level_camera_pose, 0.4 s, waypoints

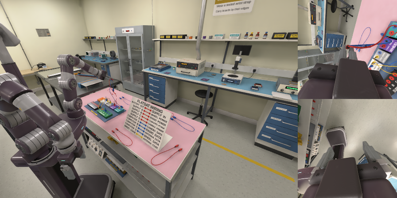R -364 556 375, 0 100 0, -1 0 -100, 94. L -418 422 1260, 64 60 48, -37 79 -50, 12. Base. Camera 773, -2 47 88, 100 3 0
R409639344500600500499500400094 L395605565564560548463579450012 B500500500

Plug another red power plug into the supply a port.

L415598562575553540448584485000
